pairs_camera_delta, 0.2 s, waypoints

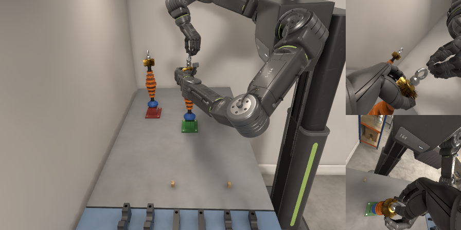R 77 -272 1053, -12 79 60, 78 45 -44, 17, tips 13 25 104, 17 54 105, 3 54 105, -10 55 102, -23 56 92. L 68 -196 1082, 48 -37 79, 88 21 -43, 49, tips 13 -8 105, 18 -70 105, 3 -70 105, -10 -70 102, -24 -67 92. Base. Camera 663, -4 -87 -49

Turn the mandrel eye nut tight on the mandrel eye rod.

R: position x=+1 y=+26 z=+15 rotation rx=-0.2 ry=-3.4 rz=-2.0 grip=-1 thumb thumb_x=+0 thumb_y=+0 thumb_z=+0 index index_x=+0 index_y=+0 index_z=+0 middle middle_x=+0 middle_y=+0 middle_z=+0 ring ring_x=+0 ring_y=+1 ring_z=+0 little little_x=+0 little_y=+1 little_z=+0 | L: position x=-1 y=+1 z=+0 grip=-14 thumb thumb_x=+1 thumb_y=-21 thumb_z=-3 index index_x=-1 index_y=+12 index_z=-1 middle middle_x=+0 middle_y=+6 middle_z=-1 ring ring_x=+0 ring_y=+3 ring_z=+0 little little_x=+0 little_y=+0 little_z=+0 | base forward=+0 left=+1 turn_left=+0.0
